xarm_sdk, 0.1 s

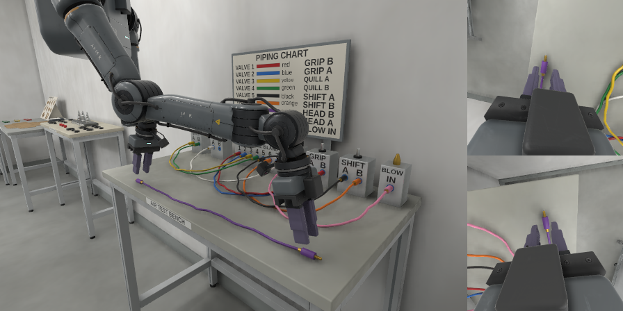R 539 -561 49, 16 -18 -97, -74 -67 0, 26. L 121 -81 53, -25 11 -96, 76 64 -12, 27. Base. Camera 355 -1030 344, 9 96 -26, 99 -10 -3
right.set_servo_cartesian([538.8, -560.7, 49.5, -179.8, -14.0, -48.2])
right.set_gripper_position(240)
left.set_servo_cartesian([120.6, -80.7, 53.0, -172.8, -14.2, 128.4])
left.set_gripper_position(240)
base.move(0.0, 0.0, 0.0)

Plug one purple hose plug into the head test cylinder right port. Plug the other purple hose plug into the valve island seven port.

right.set_servo_cartesian([538.3, -562.3, 29.7, -179.8, -14.0, -48.2])
left.set_servo_cartesian([117.8, -83.3, 34.9, -178.7, -14.1, 131.8])
base.move(0.1, 0.1, 0.0)
